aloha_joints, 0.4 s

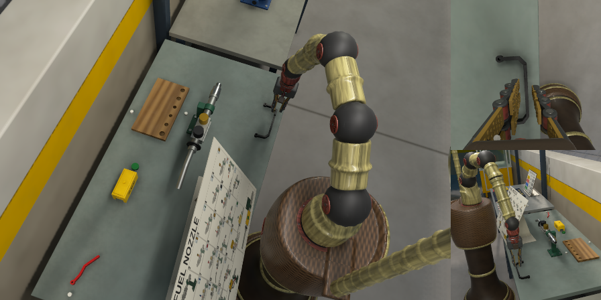R joints 71 48 27 79 0 26 23, 230 -582 95, 0 0 -100, -100 8 0, 21. Torso joints 424. Base. Camera 367 452 1556, 2 -46 -89, -97 -23 9
[1.244, 0.830, 0.476, 1.374, 0.005, 0.457, 0.399, 0.16, 0.424, 0.000, 0.000, 0.000]

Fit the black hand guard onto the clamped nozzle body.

[1.245, 0.833, 0.474, 1.371, 0.006, 0.461, 0.398, 0.16, 0.424, 0.001, 0.018, 0.000]
